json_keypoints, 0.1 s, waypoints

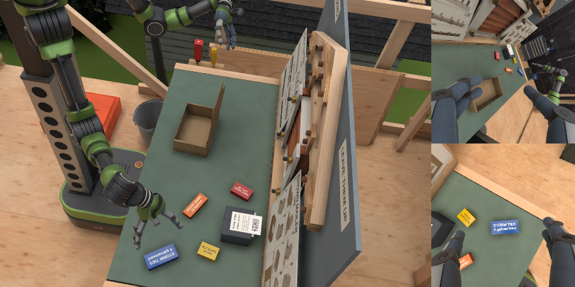R 508 -635 229, 24 -33 -91, -81 -58 0, 126, tips 0 -75 146, 12 74 147, -12 74 146. L 599 140 406, 24 -80 -56, -43 -60 68, 69, tips 0 44 146, 12 -43 146, -12 -42 146. Base. Camera 703 -1162 1472, -5 60 -80, 98 16 6
{"right": {"points": [479.1, -595.9, 338.8, 566.8, -592.4, 229.1, 448.3, -677.8, 228.9], "thumb": [0.0, -75.2, 145.7], "index": [11.5, 74.2, 146.7], "middle": [-11.5, 74.1, 146.4]}, "left": {"points": [570.4, 236.0, 472.7, 580.0, 113.6, 436.3, 618.2, 167.2, 375.8], "thumb": [0.0, 44.0, 145.5], "index": [11.5, -42.7, 146.3], "middle": [-11.5, -42.4, 146.5]}, "base": [0.0, 0.0, 0.000]}

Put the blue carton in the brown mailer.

{"right": {"points": [478.3, -595.6, 294.5, 565.9, -591.8, 184.7, 447.8, -677.9, 184.8], "thumb": [0.0, -75.2, 145.8], "index": [11.5, 74.1, 146.7], "middle": [-11.5, 74.0, 146.4]}, "left": {"points": [570.6, 235.7, 429.3, 580.1, 113.4, 392.3, 617.9, 167.5, 331.8], "thumb": [0.0, 44.2, 145.5], "index": [11.5, -43.6, 146.4], "middle": [-11.5, -42.1, 146.6]}, "base": [0.0, -0.2, -0.001]}
